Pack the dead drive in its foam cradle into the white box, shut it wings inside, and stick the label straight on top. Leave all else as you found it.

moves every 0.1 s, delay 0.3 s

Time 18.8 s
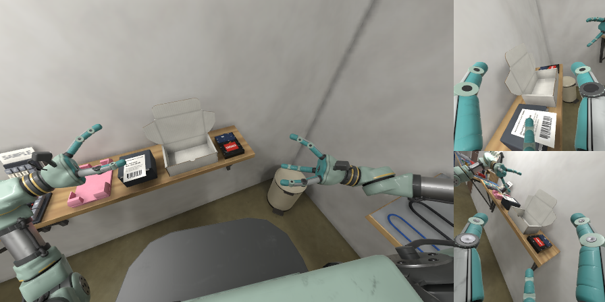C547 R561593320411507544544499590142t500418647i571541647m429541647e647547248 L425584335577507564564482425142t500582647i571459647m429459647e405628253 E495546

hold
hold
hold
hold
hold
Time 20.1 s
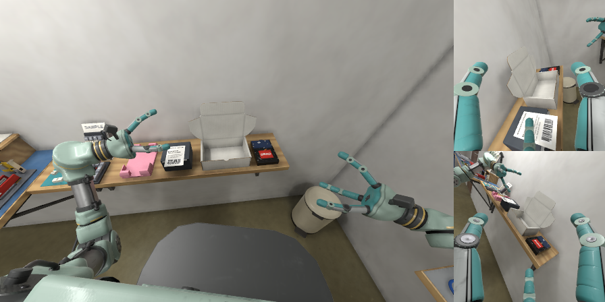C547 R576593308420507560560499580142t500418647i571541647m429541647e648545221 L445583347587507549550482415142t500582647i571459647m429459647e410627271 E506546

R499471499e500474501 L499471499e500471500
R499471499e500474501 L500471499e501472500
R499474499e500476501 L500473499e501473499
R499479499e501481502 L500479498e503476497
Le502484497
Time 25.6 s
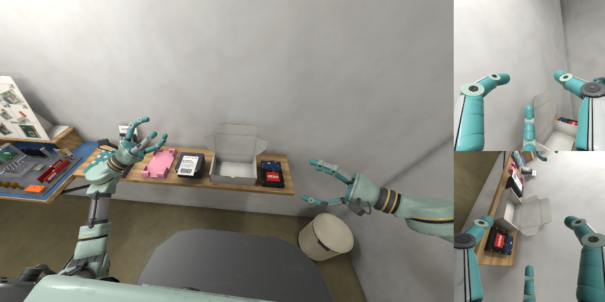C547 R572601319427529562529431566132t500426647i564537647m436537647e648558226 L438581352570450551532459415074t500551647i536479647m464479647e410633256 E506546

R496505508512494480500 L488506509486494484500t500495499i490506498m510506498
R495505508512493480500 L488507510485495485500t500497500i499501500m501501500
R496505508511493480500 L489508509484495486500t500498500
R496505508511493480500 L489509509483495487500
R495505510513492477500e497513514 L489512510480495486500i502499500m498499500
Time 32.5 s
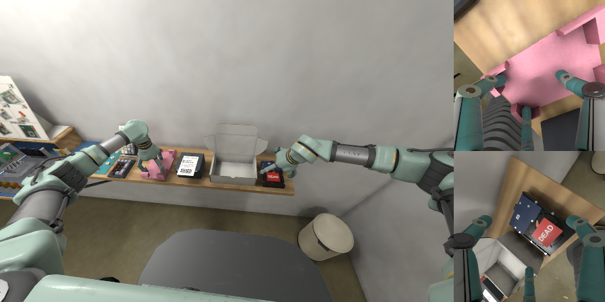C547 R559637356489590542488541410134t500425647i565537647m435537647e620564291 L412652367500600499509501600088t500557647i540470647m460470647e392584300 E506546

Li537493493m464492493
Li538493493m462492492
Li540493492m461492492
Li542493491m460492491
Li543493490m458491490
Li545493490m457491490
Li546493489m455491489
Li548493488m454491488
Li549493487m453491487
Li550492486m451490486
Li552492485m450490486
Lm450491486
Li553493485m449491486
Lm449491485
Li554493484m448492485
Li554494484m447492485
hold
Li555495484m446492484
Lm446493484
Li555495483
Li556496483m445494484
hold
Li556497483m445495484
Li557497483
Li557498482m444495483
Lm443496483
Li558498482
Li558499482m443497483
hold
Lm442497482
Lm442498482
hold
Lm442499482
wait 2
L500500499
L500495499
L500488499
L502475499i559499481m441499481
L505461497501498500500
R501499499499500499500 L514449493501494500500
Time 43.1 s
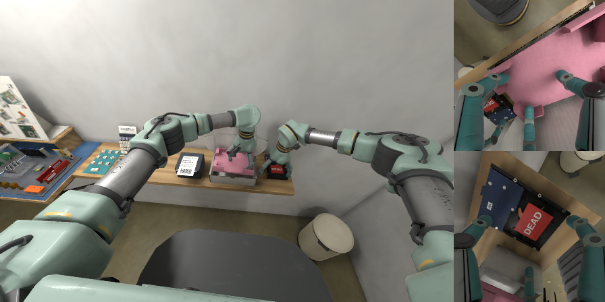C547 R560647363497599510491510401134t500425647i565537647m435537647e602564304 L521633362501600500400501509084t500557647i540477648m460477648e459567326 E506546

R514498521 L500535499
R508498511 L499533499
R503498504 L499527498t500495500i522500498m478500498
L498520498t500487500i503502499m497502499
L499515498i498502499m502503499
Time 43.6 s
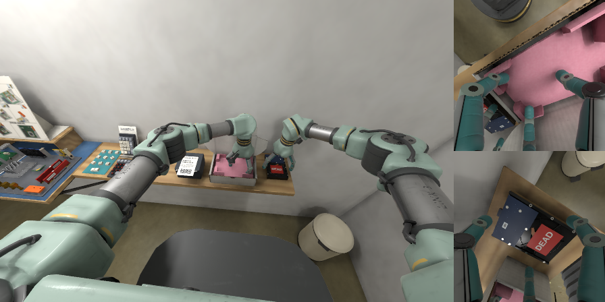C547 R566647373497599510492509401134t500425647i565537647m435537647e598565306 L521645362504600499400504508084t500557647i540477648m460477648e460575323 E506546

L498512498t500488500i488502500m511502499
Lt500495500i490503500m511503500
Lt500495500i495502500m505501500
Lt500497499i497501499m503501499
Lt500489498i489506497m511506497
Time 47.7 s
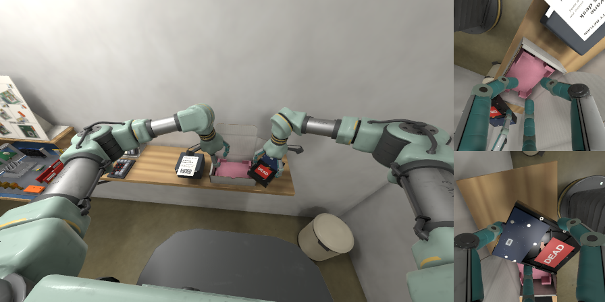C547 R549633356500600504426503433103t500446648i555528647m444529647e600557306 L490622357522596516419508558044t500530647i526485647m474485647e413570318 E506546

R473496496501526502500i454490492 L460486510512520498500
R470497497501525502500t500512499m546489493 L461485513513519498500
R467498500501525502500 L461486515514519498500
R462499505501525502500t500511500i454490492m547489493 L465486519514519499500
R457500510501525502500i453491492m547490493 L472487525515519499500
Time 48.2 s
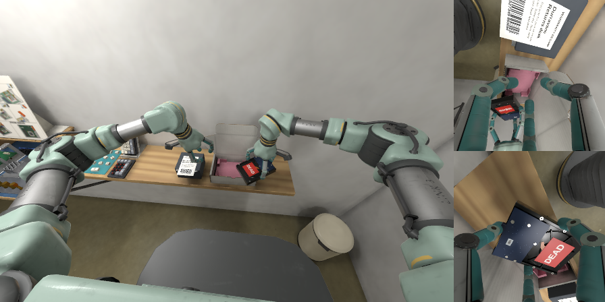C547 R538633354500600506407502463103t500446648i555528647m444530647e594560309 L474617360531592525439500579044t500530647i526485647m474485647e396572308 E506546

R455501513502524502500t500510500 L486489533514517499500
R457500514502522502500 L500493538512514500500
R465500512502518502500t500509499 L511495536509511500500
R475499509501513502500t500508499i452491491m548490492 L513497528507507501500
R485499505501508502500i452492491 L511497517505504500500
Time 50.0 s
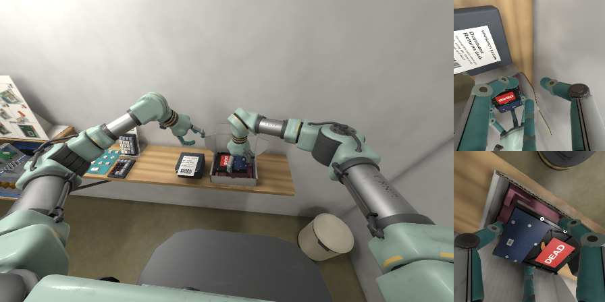C547 R515634361500600508400499509103t500447648i555529647m444531647e572565315 L468612379542583535466479592044t500530647i526485647m474485647e396575307 E506546

hold
R503500499501501501500
R507503500501501502500
R510509501501501503500
R511513502501501504500
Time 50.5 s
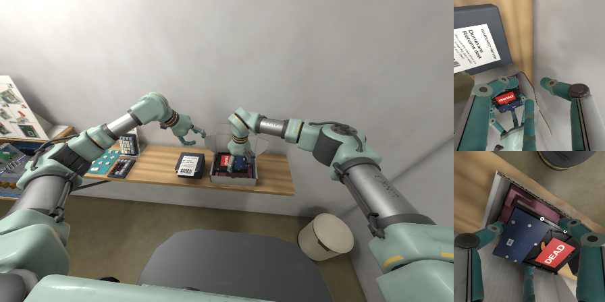C547 R515634361500600509400499509103t500447648i555529647m444531647e572565315 L468612379542583535466479592044t500530647i526485647m474485647e397575307 E506546

R508516500
R505517500
R502515499499500501500
R501513499497500501500
R500510499495500501500
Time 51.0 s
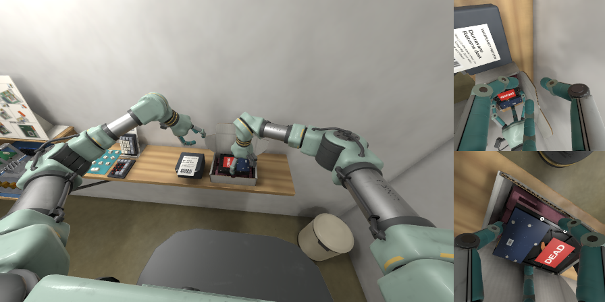C547 R518641362497600509401496510103t500447648i555529647m444531647e575570314 L468612379542583535466479592044t500530647i526485647m474485647e396575307 E506546

R501510498494500501500
R501510498495500501500
R501511498496500501500
R501510498
R501509498
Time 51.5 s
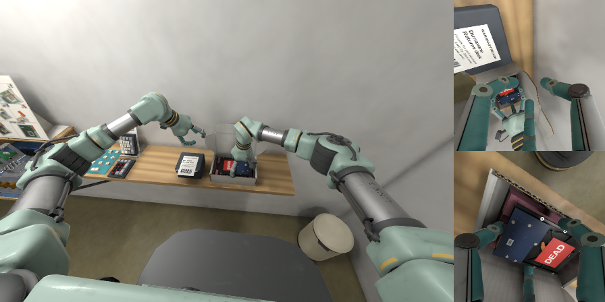C547 R518647362497600503401496510103t500447648i555529647m444531647e572573313 L468612379542583535466479592044t500530647i526485647m474485647e397575307 E506546

R501506498t501507499
Rt501507499
hold
Rt501507500
Rt501506500
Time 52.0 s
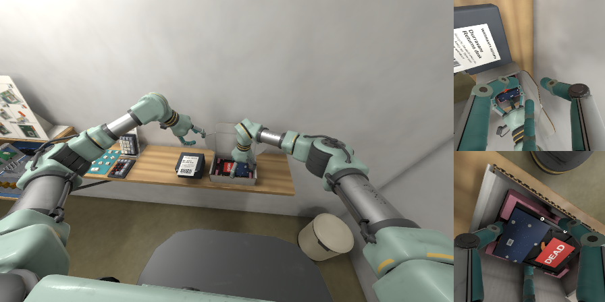C547 R518650363495600501401495511103t500447648i555529647m444531647e570575313 L468612379542583535466479592044t500530647i526485647m474485647e396575307 E506546

Rt501506500
R500502498t500503500i474495499m525492500
Rt500500499i500500501m500500501
Rt500499500i501501500m499501500
Rt500498500i502502500m498502500
Rt500496501i503502500m497502500
Rt500496500
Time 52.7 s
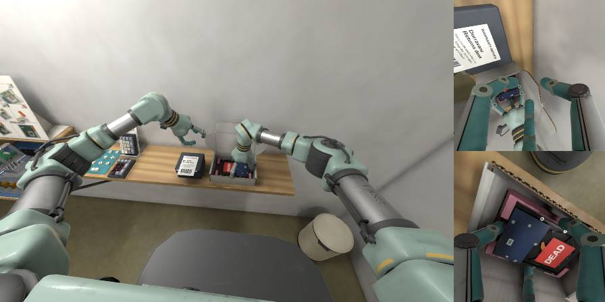C547 R518650363495600501401495511106t500446648i556530648m442531648e570576313 L468612380542583535466479592044t500530647i526485647m474485647e397575307 E506546

R501501498500500499500t500496500i504503499m497503499
Rt500496500i504503499m497503499
Rt500495500
Ri505504499m496504499
R501498498t500495499
R501493497t500495499i506504498m495504498
R501484497501500499500t500502498i504505498m496504498
R501473497503500499500t500507498i503504498
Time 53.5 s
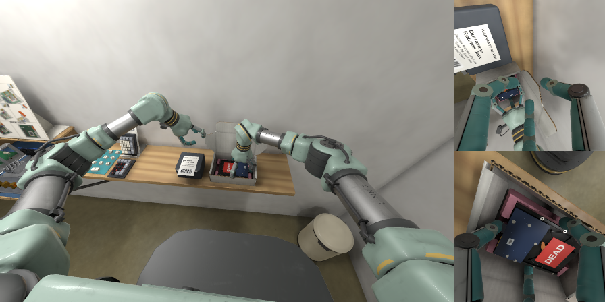C547 R518650363496600501401496511109t500443648i557530648m441532648e570576313 L468612380542583535466479592044t500530647i526485647m474485647e397575307 E506546

R501463496505498500500m497502499
R501458493506494502500
R503458489506488503500t500502500
R505459485506483504500
R512464484506479504500
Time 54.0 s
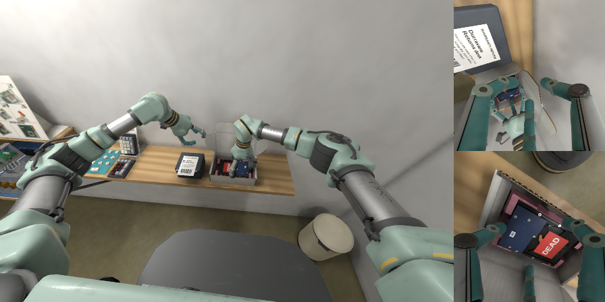C547 R518641362496600505400496509110t500450646i559534646m439536647e574570314 L468612379542583535466479592044t500530647i526485647m474485647e397575307 E506546

R520471484508477504500
R528477484509477504500t500494500i492495501m507496501
R533481484511477504500t500506500i476486501m523487502
R535482485511478503500t500497500i494497500m505497499
R535483487512478502500t500502500i494497499m505497498
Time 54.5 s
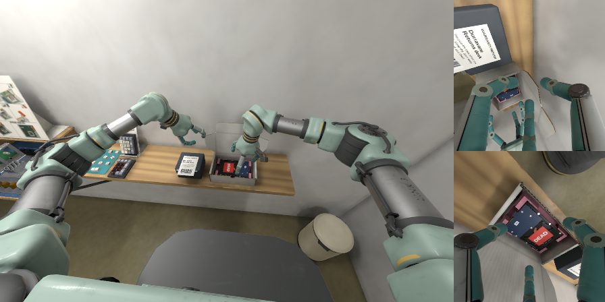C547 R523627357489599513402491481109t500449646i558534646m439535647e589562311 L468612379542583535466479592044t500530647i526485647m474485647e397575307 E506546

R535483491512478501500i493496499m506497498
R536484495513478501500t500503500m509495499
R537485499513479501500t500505500i490494500m511494500e538494474
R538487504514479500500t500511500i490494500m511494500e536494473 Le504504502
R539487508514479500500t500512500i490494500m510494500
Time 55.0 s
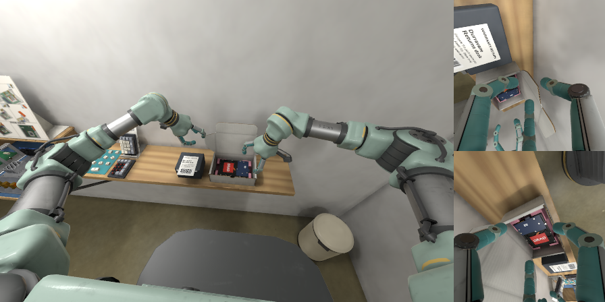C547 R536621353480595524413494451082t500451647i541524647m456526646e608560302 L468612380542583535466479592044t500530647i526485647m474485647e396575307 E506546

R539488511515479499500t500512500i491494500m510494500
R536489515515480499500t500507500i496497500m509494500 L502500499
R529490521515480498500t500505500i496498500m504498500 L505501499
R516495528514482498500t500504500i498499500m504498500 L510505500500501500500
R498500535512485498500t500511497i486492495m512493496 L515509501
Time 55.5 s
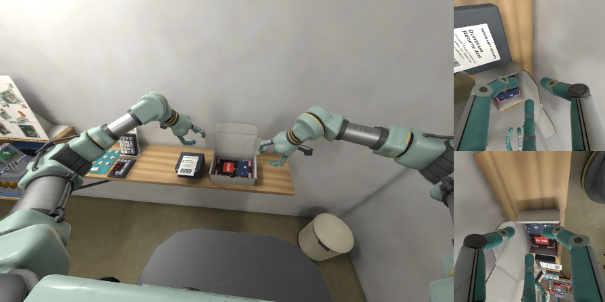C547 R551616357472589535431507428051t500466647i528516647m470517646e621558291 L468612380542583535466478592044t500530647i526485647m474485647e397576307 E506546

R487504535509490498500t500501500i499500500m502499500 L517511502500502500500
R483504529506494498500 L516509502
R488502518504497499500 L510506501
R493500508
L502499498
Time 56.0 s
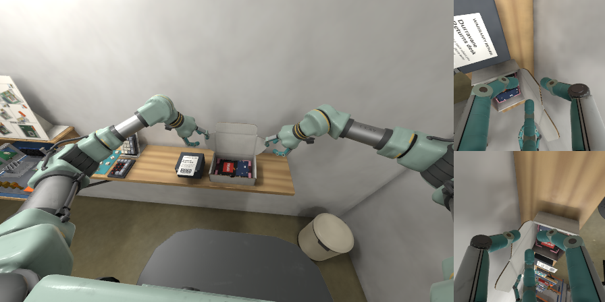C547 R551616370466584542447520418039t500471646i523513646m476514646e619560293 L473615380543584534467479592044t500530647i526485647m474485647e400578309 E506546

hold
R500498499500500500500
R500499499
hold
hold
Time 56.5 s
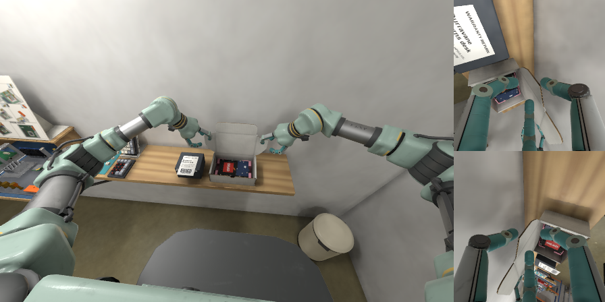C547 R550616372466583543448522417043t500470647i525515647m474515646e617561294 L475616381543584534468479592044t500530647i526485647m474485647e401578310 E506546

hold
hold
R499498498 L499498499
hold
hold
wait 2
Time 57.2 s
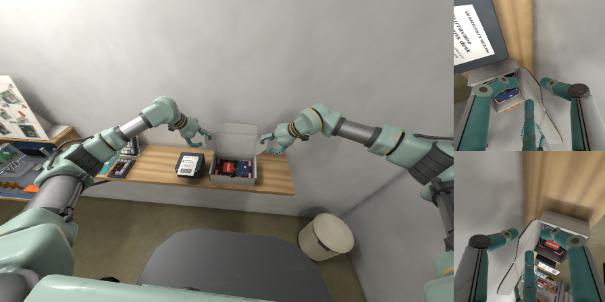C547 R550616372466584543448521417043t500470647i525515647m474515646e617561294 L475616381543583534468479592044t500530647i526485647m474485647e401578310 E506546

R496502500 L504502499
R492505502500501501500 L508505500
R486510504499503502500 L515510501498498499500
R482512505498506503500 L519512502497495498500
R484509503496510505500 L517509500495490496500
R489503500494514507500 L512503498493486494500
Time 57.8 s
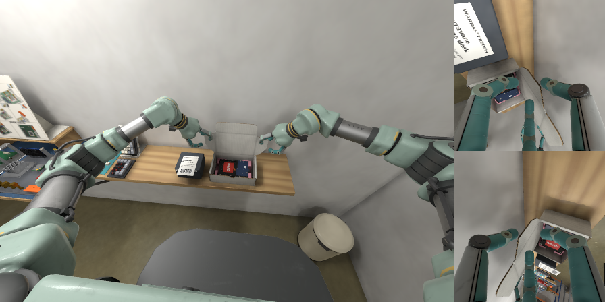C547 R548617373466583543447521418043t500470647i525515647m474515646e616562296 L476617381543584534467479592044t500530647i526485647m474485647e403579310 E506546

R493498497493517509500 L507498495492483493500
R494495495492519510500 L505495494491481492500
R495495494492520510500 L504495493490480492500
R496495494492521510500 L503495493489480492500
R496496493492520510500e498502501 L502495493489480492500
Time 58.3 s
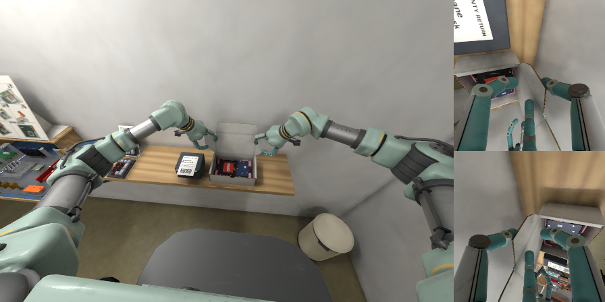C547 R543620374466584543432509428044t500470647i525515647m474515646e612565297 L482619381543583534450491586044t500530647i526485647m474485647e406580311 E506546

R496496493492520510500 L502495493490480492500
R496495493492520511500 L502495492490480492500
R495495493492520511500t500501500 L503495492490480492500
R495495493492521511500m499499500 L504495492490480492500m498501500
R494495493492520510500 L505495492489479491500
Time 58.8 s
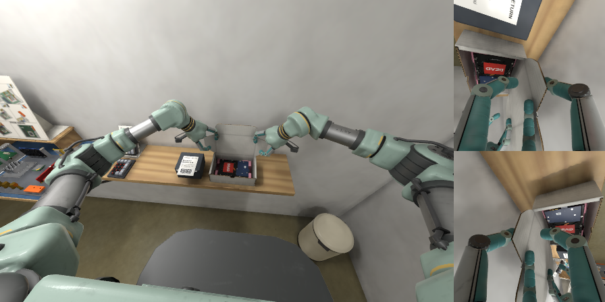C547 R541618372466584543414491450044t500469647i525515647m475516646e612566297 L483618378543584534428509569044t500531647i526485647m475484647e405580311 E506546

R493495493492521510500t500503499m497498500 L505495492489479491500t500498499m497502500
R492495493492520510500m497498501 L506495491489479491500t500497499m496502500
R490495493491521511500t500504499 L508495491489480492500t500496499
R488495493492520511500t500504499m496499501 L510495490490480492500m495502500
R485495494492520511500 L514495490490480492500t500496499
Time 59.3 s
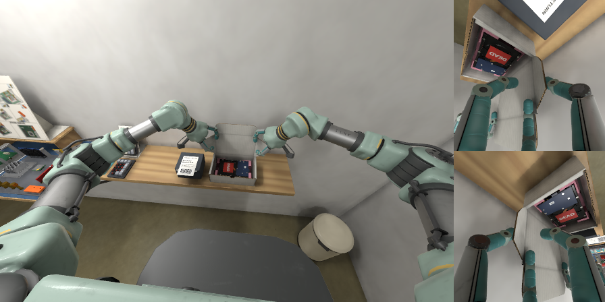C547 R539617370466584543406474477044t500468647i525515647m476515646e612569297 L484617376543583534414527544044t500532647i526485647m476484646e405579311 E506546

R481496494492519510500t500504499 L517496490490481492500t500496499m495501501
R477496496494515508500 L522496491492484493500
R475497498495511506500t500505499 L524497493494489495500m497499501
R476498500498505503500 L524497495t500495499
R480498501m501501500 L521497496499499500500m498498501
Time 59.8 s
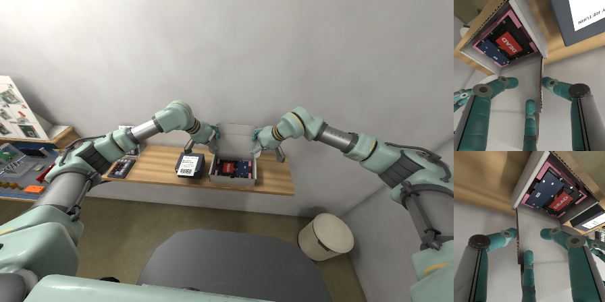C547 R533616368466584543409460506045t500469647i525515647m473514647e609572299 L490616373543583534410540515045t500531647i526485647m473487646e407579313 E506546

R487494500501499499500t500504498 L513494497
R495487498501499499500 L505487497m499498500
R503475495 L497476496m501499500
R510465492501500501500e511478498 L489465495500500499500m502499499
R525463491502503505500t500501500e526484486 L474463497501497494500t500498499m502500500
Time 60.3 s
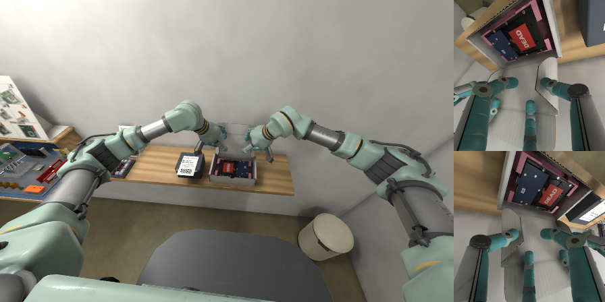C547 R526615368466584543410458511043t500472646i525515647m473515647e604572302 L497615372543584534410542510045t500529647i526485647m471486647e412578315 E506546

R540467492503505510500t500495501i504502500m497502500 L460467501501495489500t500503499i503498500m499498500
R552478494504508515500t500485501i511506500m490506499 L449477506501492485500t500514500i511494500m491494500
R552486498505509518500t500477501i518510500m483510500 L449486511501491482500t500523501i517490500m483490500
R539496507506509520500t500481501i516509500m485509500 L464496516501491480500t500520501i516491500m484491500
R522503516506509520500t500489500 L482504520501491479500
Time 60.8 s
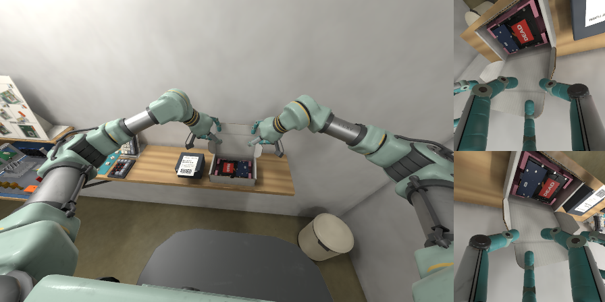C547 R536603366461579547414450513051t500467646i529517647m470517647e614567296 L486603372549579537414550507051t500532646i529483647m471483647e401573311 E506546

R502511519505507518500 L503510519500493481500i505497500
R489515517503506514500 L515514514500494485500
R483514511502503509500 L519513507
R484510505 L517510500
R489504500 L511505498
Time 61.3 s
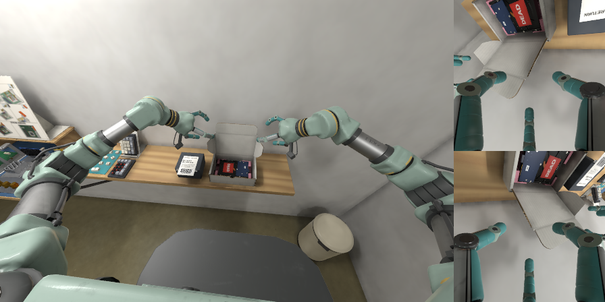C547 R544604372449564557431429518087t500448647i545526647m455526647e621579286 L480604379563564543429571498088t500552647i545474647m455474647e395581304 E506546

hold
hold
hold
hold
hold
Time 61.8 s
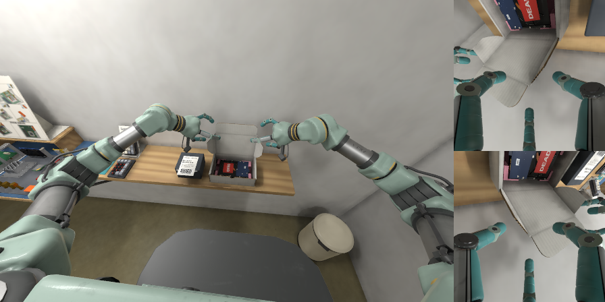C547 R540606373447562558435427518087t500448647i545526647m455526647e618583287 L484607380565562545432573497088t500552647i545474647m455474647e397585304 E506546

R500499499
R500499499 L500498498
hold
hold
R500499499
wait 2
R495498500 L505498498
R488498500499501500500 L512498497
R478498501 L522498496499499500500
R471498502498502499500e480498519 L529498495498499501500
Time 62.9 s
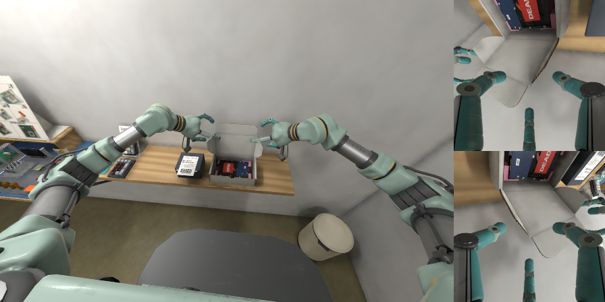C547 R540607373447562558434427518087t500448647i545526647m455526647e618583287 L484607380564562545432573497088t500552647i545474647m455474647e397585304 E506546

R471498502498501499500 L529498495498498501500
R476498501 L524498495499499501500
R485499497501499500500 L514498493502501499500
R491500491505497501500 L506499490505503498500e501512495
R496501484510494502500 L500501484509507496500
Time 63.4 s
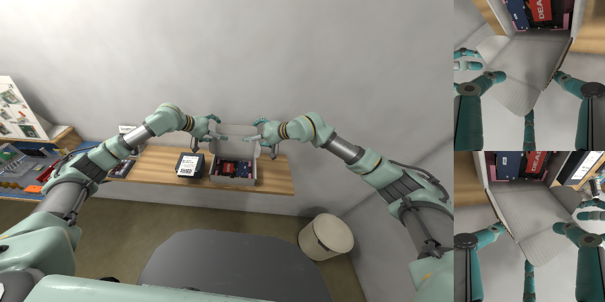C547 R531607374449564557434428521088t500447646i545526647m455526647e612582293 L494606378563564544431572495089t500553647i545474647m455474647e403585308 E506546

R498502478514490503500 L497502478513510494500t500498500
R499503474517487503500 L495504474515513493500t500497500
R500505472518485503500 L495505473516514493500
R500506473518484502500t500503501e518513473 L494507474516516494500
R500507475517483501500 L494507476516517495500t500496500
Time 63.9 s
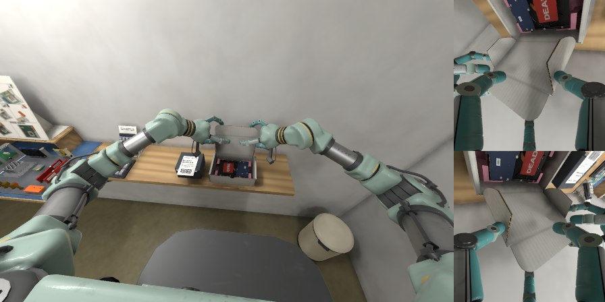C547 R528607369442555560434425506089t500447646i545526647m455526647e615587288 L494607373570555545435575510089t500554647i545474647m455474647e400590303 E506546

R500507479515482499500t500503500 L495507480515518497500
R501506483513481498500 L495506484514518499500
R501506486512481496500 L496505487513519501500
R501505487512481495500t500503500 L496505488513519503500t500497500
R501505488511481493500 L496505488513520504500m502499499
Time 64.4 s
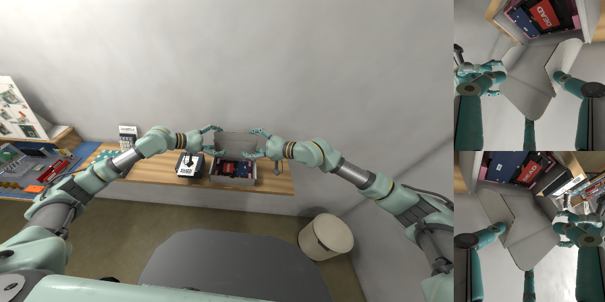C547 R528610360429542556437427474088t500447647i545526647m455526647e622590279 L492610364582542538444573540089t500552647i545474647m454474647e393595294 E506546

R501505488511481492500m502501499 L497505488513520505500
R500504490509481489500 L498504490512519508500
R499504491509482487500m503502500 L499504491512518511500m504498500
R498504492508483485500t500501500m503502500 L500504493511517513500
R497504492508484484500 L501505493511516515500
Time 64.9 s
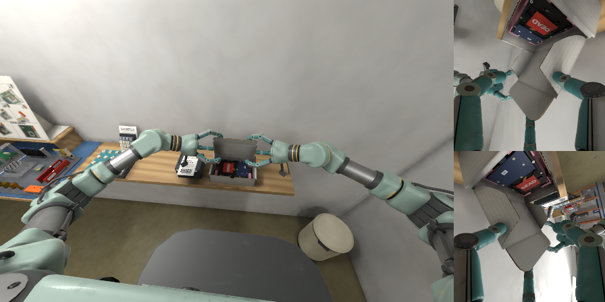C547 R529613355420542542440439448088t500449647i545526647m453525646e624585278 L491612360588542523454561564089t500551647i545474647m453475646e393596293 E506546

R496504493507486482500t500501500m504502500 L502505493511514516500m505497500
R495505494507488480500t500501500m505502500 L503505493512512518500t500499500
R495505495507491478500 L504505493512509519500m505498500
R494505495507494477500e490473522 L505506494512507520500m505498501
R494506496507496477500m505502501 L506506495513504521500
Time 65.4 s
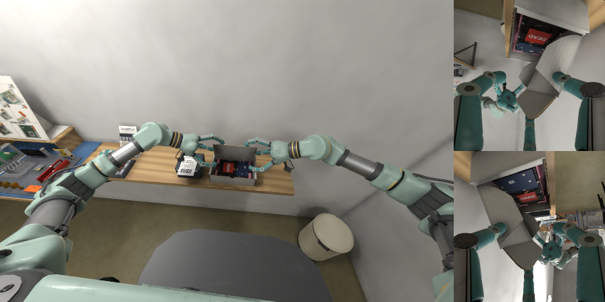C547 R529615353424556532441458431089t500448647i545526647m453526646e623579283 L490615357581556513458542580089t500551647i545474647m453474646e394592298 E506546

R493506497507498477500t500501500m505501501 L506507496513502521500m505499501
R493506498507501477500 L507507497513499521500t500499500
R493506499507503478500 L507506498512497520500
R494505500506504482500 L506505499510497516500m502500500
R495504501505504486500m501499500 L505504500508497512500m501501500
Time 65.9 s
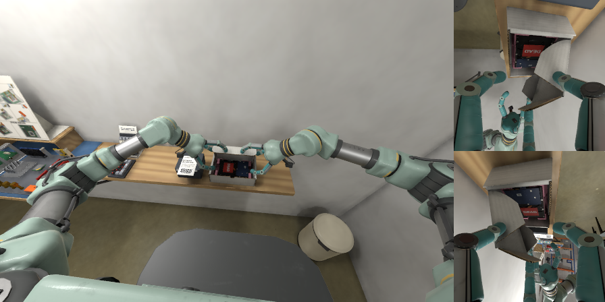C547 R528618352442574534435483426088t500448647i545526647m456527647e620570291 L491618356564574520453517587087t500551646i545474647m457472647e397587303 E506546

L504502500505498507500
Lm500501500
Rm500499500 Lt500500501m499501500
Rm499499500 Lm499501500
Lm498501500
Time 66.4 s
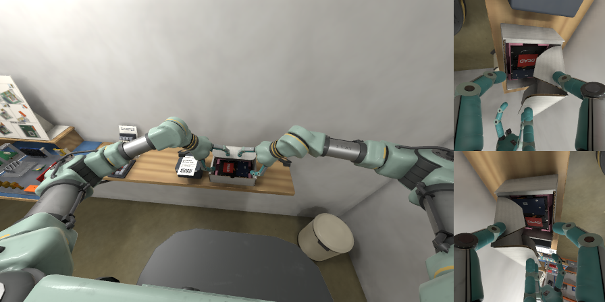C547 R527620352457581541430500428087t500448646i545526647m457527647e615566296 L492620356551581530448500586087t500552646i545474647m458473647e400585307 E506546

hold
R498500500500501498500 L501500500501500502500t500498500
R498501500501502496500m499499501 L502501500502499503500m499500500
R496503501501505493500 L503503500504496507500m499500500
R495504501502508491500t500503500 L505505500507493510500m499500500
R494504502502509492500 L506507500509491513500t500498499m499500500
